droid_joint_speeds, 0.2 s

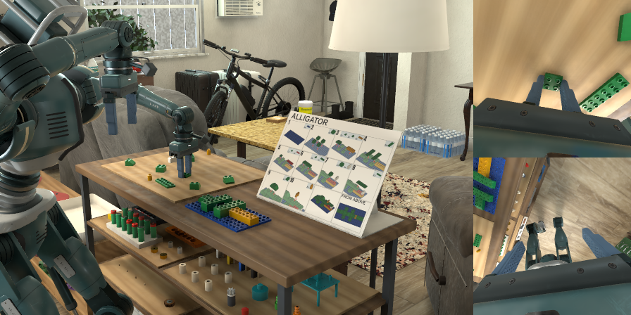R joints 124 39 -89 115 -56 98 -101, 331 -120 327, 0 0 -100, 0 -100 0, 110. L joints 103 97 -123 114 -100 73 -3, 307 464 21, -1 0 -100, -38 -92 0, 31. Torso joints 384. Base. Camera 825 -1292 590, -18 95 -27, 98 18 -1

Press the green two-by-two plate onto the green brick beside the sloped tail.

[0.00, 0.00, 0.00, 0.00, 0.00, 0.00, 0.00, 0.00, 0.00, 0.00, 0.00, 0.00, 0.00, 0.01, 0.00, 1.00, 0.000, 0.000, 0.000, 0.00]
